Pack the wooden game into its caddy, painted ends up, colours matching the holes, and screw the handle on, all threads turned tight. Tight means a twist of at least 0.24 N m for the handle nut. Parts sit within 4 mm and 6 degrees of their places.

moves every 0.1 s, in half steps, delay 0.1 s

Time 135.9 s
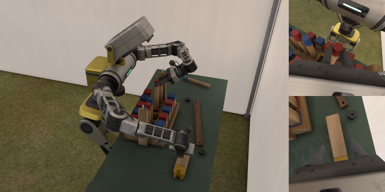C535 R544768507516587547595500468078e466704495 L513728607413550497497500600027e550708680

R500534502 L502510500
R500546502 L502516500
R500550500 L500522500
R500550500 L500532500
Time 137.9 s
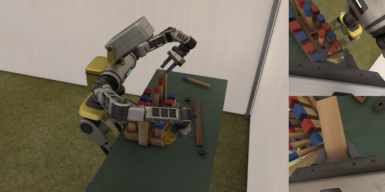C535 R533753534482587546564546439053e471694499 L527718631436575481451479584047e541695705

R462404595485530556500 L557556599523436471503
R462404593481530557500 L556572595517436474500
R462406595478530555500e536438556 L556574595514438477503
R460414598473530556500e536438566 L556574595510436478500
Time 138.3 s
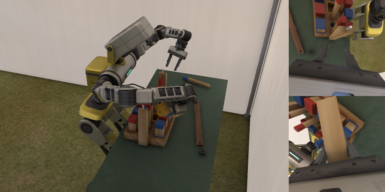C535 R523729557453578541520555419053e481678511 L541732656469590469410483541053e520703731

R457420602467530560500e540444576 L556574595506434478500
R458428604461528561500e539450582 L556574595500434480500
R461440602458526557500e538466576 L556572597496436480500
R468468584464520546500e536492556 L556570597492436481500
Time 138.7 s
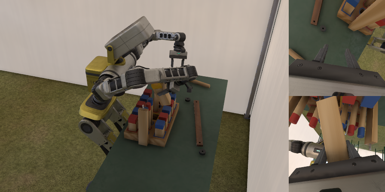C535 R513714580429563533481528406053e490667529 L553748677501592462400498492053e498713742

R474502564472514534500 L558570596488434482500
R479550549477510527500 L556568597482434483500e414528511
R484590540480508522500e547546519 L556568597478438482500e429528504
R491610524487504515500e548562505 L556566595474440483500e445526499
